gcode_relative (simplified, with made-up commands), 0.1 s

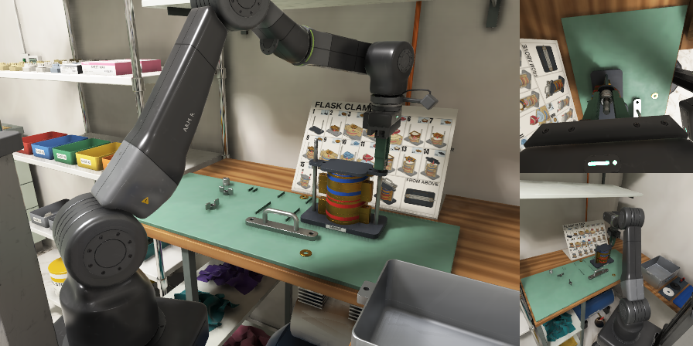R 460 -455 181, 0 0 -100, -95 32 0, 22. Base. Camera -401 -358 448, 92 20 -33, 20 -98 -2

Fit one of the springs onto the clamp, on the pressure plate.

G91 G1 X-0.1 Y0.1 Z-0.8 A0.0 B0.0 C0.0 S0.1
